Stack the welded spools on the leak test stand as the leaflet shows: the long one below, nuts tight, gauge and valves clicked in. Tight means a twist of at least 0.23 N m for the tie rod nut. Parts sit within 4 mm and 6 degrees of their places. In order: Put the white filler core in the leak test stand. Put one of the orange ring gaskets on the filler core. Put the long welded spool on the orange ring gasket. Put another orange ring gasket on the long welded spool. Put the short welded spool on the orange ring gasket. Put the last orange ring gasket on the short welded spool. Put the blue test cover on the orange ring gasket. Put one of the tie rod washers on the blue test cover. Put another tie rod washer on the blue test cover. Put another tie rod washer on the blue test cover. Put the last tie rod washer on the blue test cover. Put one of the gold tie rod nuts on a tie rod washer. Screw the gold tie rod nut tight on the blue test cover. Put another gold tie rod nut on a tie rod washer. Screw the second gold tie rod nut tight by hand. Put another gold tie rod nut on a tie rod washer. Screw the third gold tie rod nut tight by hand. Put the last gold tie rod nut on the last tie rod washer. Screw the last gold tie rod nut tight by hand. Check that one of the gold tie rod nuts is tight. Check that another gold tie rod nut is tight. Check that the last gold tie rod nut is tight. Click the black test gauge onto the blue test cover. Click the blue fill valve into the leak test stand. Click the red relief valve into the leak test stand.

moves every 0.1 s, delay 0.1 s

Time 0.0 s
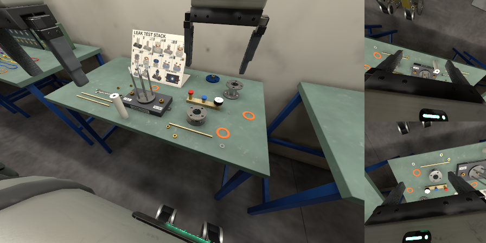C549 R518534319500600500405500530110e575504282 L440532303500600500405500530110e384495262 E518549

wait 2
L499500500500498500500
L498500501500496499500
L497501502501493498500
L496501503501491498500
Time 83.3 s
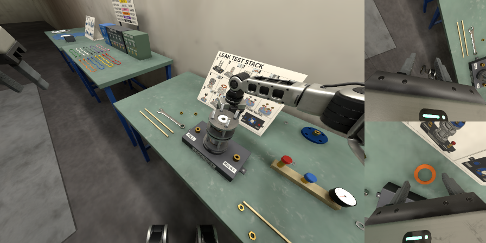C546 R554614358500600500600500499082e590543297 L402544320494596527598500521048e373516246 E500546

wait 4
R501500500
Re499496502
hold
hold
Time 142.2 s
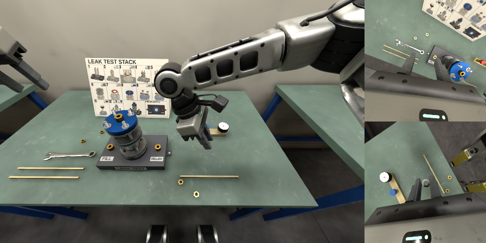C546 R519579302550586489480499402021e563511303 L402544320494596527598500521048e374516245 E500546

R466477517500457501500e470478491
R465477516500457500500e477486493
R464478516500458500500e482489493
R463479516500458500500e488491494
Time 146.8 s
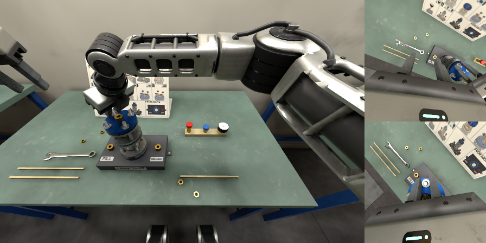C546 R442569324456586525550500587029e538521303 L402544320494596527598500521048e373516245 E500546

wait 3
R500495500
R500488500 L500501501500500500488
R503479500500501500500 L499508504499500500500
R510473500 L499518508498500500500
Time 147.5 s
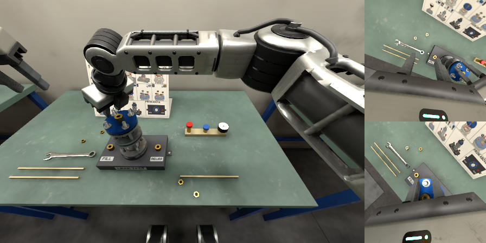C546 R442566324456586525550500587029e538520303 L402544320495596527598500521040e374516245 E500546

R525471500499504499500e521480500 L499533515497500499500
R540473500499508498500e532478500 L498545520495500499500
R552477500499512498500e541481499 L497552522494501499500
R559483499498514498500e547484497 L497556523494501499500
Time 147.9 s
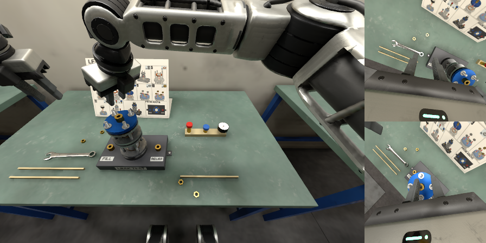C546 R453554324459587527556500583029e547512303 L401558326496598521598500521036e375516250 E500546

R562487499497515497500e548487494 L497557522494500499500e508508528
R564489499497515497500e548490491 L498558521494500499500e510513530
R564490499497516497500e548492488 L498559520494500498500e513513532
R564492499497516497500e547495485 L498557519494500498500
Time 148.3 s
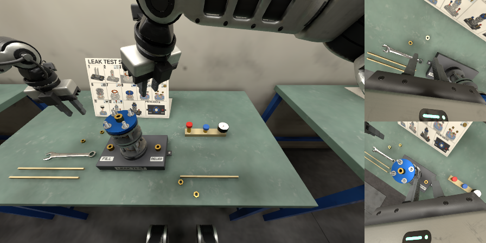C546 R483547324470589533575500567029e574505299 L400586337498600510598500520036e380520266 E500546

R564493498497516498500e546498482 L498555517494501499500
R564494498497515498500e546499478 L498550515495501499500
R565494498497515498500 L499536512497500499500
R565495498496516498500 L499522507
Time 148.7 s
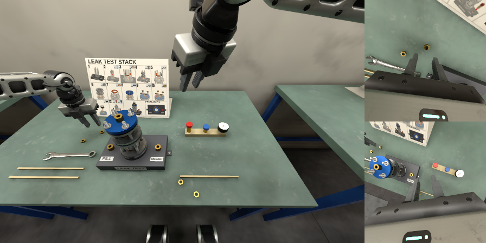C546 R507544324479591536587500550029e589504293 L399607343500600501598500520036e386526277 E500546

R565495498496516498500 L500509503500500500500
R564496497496515498500e537508469 L500502501
R564497498497515498500e534508467 L500500501
R565498498497516498500e531511466
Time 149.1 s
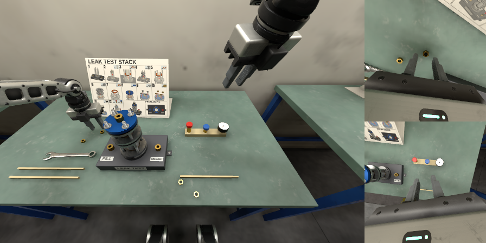C546 R539542323491594534597500526029e611509276 L398613345500600500598500520036e389529280 E500546

R565499498496516499500e527514467
R564500497496516499500e524514467
R564500497497516499500
R564501498497515500500
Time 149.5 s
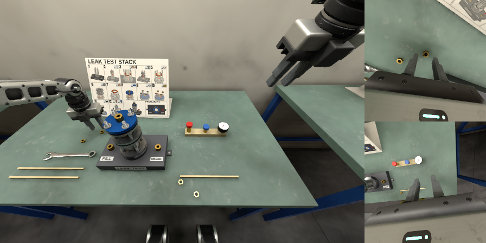C546 R564541322499595531600500505029e620513265 L398613345500600500598500520036e389529280 E500546

R561503498497513500500
R555505498497511499500
R540505498498508499500
R524503499499504500500
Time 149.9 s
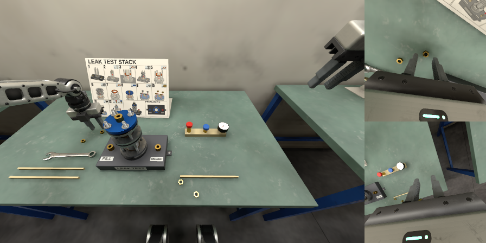C546 R591542321504596527599500485029e626520254 L398613346500600500598500520036e389529280 E500546

R511501500
hold
hold
hold
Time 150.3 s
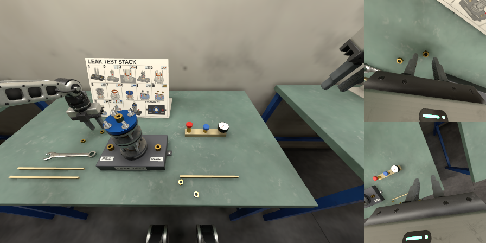C546 R597543321505597526598500481029e628522251 L398613345500600500598500520036e389529280 E500546

hold
hold
R499501501
hold
R500500500
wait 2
L501505500500493500500
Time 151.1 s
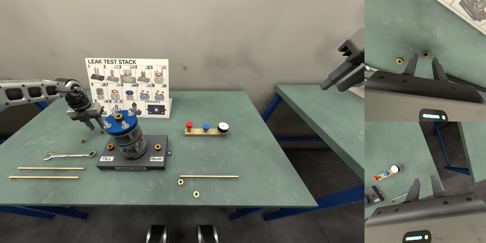C546 R597543321505597526598500481029e627522251 L398613346500600500598500520036e389529280 E500546

L501510500500486500500
L501514500500483500500
L501516500500483501500
L501514500500489501500
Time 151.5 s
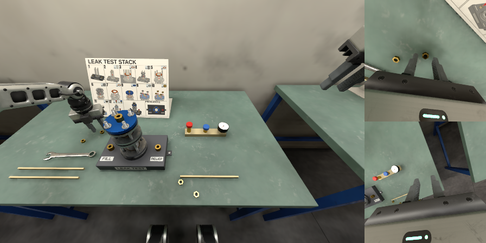C546 R597543321505597526598500481029e627522251 L399618345500600500592500540036e390532282 E500546

L500508500500496500500
L500503500
L500501500
hold
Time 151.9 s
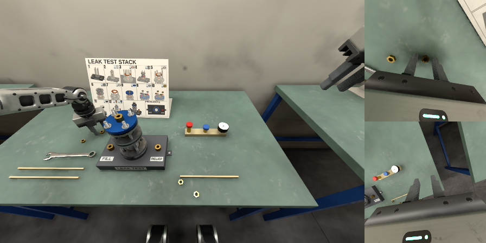C546 R597543321505597526598500481029e627522251 L399621345500600500589500546036e391533282 E500546

L500500500500500500476
hold
hold
hold
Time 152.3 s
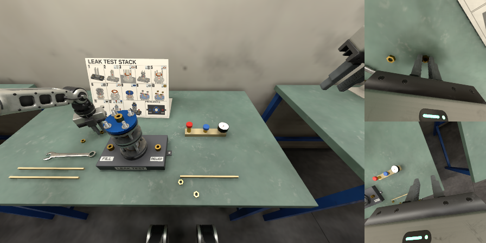C546 R597543321505597526598500481029e627522251 L399621345500600500589500546016e391533282 E500546

hold
L500500500500500500496
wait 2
L500496500
L501490500
L505478497500497500500
L512467494500493500500
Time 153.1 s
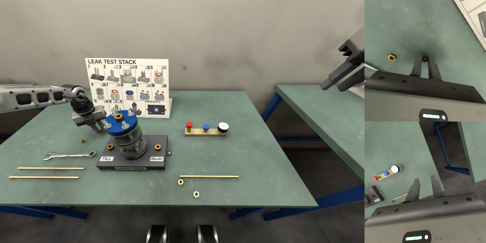C546 R597543321505597526598500481029e627522251 L399618345500600500589500546016e390532282 E500546

L519458491500487500500
L524452488500482500500e493473487
L526448486500479500500
L526447486499478499500
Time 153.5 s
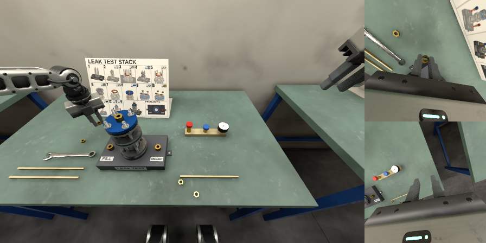C546 R597543321505597526598500481029e627522251 L408598341500600501576500565016e387522276 E500546

L527448486499478499500
L528448486499477500500
L530449485499477500500e505476496
L533452484499478499500e507475497
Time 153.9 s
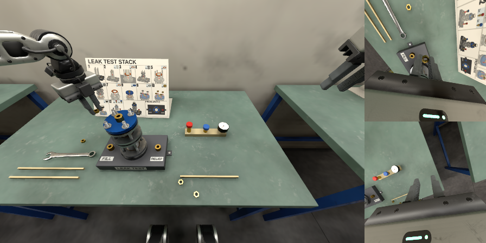C546 R597543321505597526598500481029e627522251 L420575335500600501550499587016e386513272 E500546

L537460482500478500500
L540471480500479500500
L537488481499483499500
L530502485499488499500
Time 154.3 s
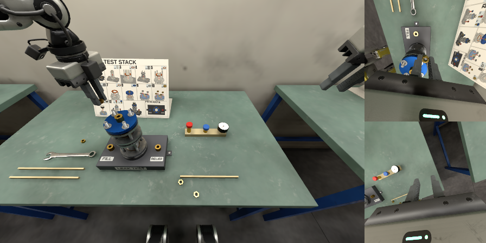C546 R597543321505597526598500481029e627522251 L437559327500600501520499598016e389503271 E500546

L519508492500493500500
L508507496
L502504499
hold
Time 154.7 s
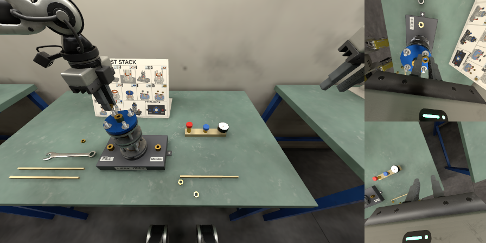C546 R597543321505597526598500481029e627522251 L444562323500600501511499599016e392501273 E500546

hold
L500500500
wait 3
L500501500
L500503501499500499500
L501504501
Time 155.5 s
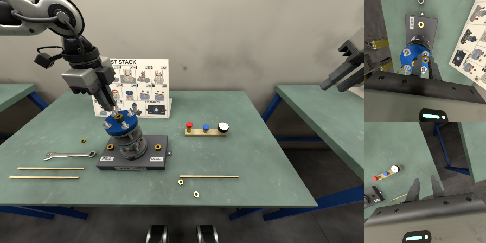C546 R597543321505597526598500481029e627522251 L444562323500600501511499599016e392501274 E500546

L501505500
L500505500
L499506500
L500506500
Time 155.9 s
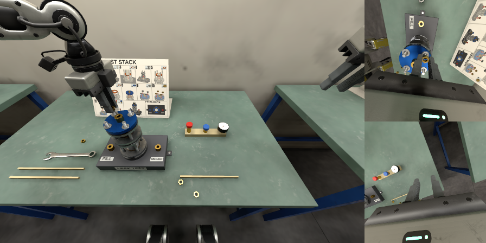C546 R597543321505597526598500481029e627522251 L444565324501600500511500599016e391503274 E500546

L500506500
L500505500
L500504500
L500503500
